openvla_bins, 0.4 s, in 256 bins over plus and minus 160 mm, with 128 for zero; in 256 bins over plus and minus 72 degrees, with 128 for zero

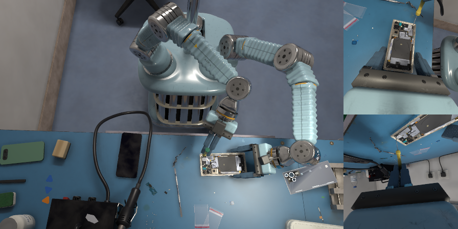R 113 116 841, -39 87 30, 88 44 -15, 8. L 226 169 906, -75 24 61, -3 -94 34, 77. Camera 930, 1 -34 -94

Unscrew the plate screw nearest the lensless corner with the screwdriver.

128 128 129 129 128 128 0 128 128 128 128 128 128 183
